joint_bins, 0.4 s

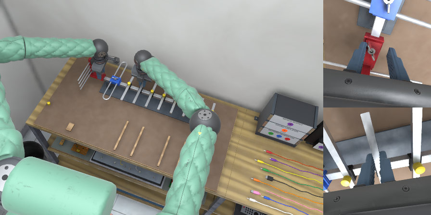R joints 82 -6 -105 57 -89 74 -126, 851 277 119, 0 0 -100, 18 -98 0, 11. L joints 93 61 -116 95 87 -69 -41, 775 490 139, -2 6 -100, -97 -25 0, 38. Torso joints 843. Camera 48 -202 1455, 47 20 -86, 50 -86 7

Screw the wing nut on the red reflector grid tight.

128 128 128 128 129 128 128 0 126 130 132 122 136 133 117 56 127
